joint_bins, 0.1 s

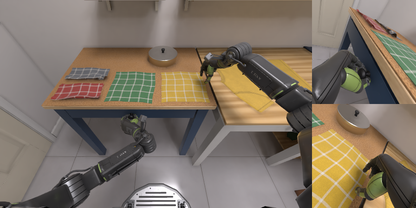R joints 70 41 -63 72 -116 61 -160, 650 -257 865, -1 9 -100, 99 16 1, 29, tips 15 17 125, 15 77 125, 7 44 74, -10 40 66, -22 39 59. L joints 18 13 -57 91 -48 -94 165, 505 132 719, 90 -3 -43, -3 -100 0, 6, tips 16 -32 123, 16 -61 123, 7 -45 63, -10 -42 56, -22 -42 51. Torso joints 343. Base. Head 0 50. Camera 101 -2 1306, 64 0 -77, 0 -100 0

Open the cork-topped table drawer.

128 128 128 128 128 128 128 76 128 128 128 128 128 128 128 128 128 128 128 128 128 128 128 125 127 130 130 125 128 126 1 128 128 128 128 128 128 128 128 128 128 128 128 128 128 128 128 128 128 128 128 128
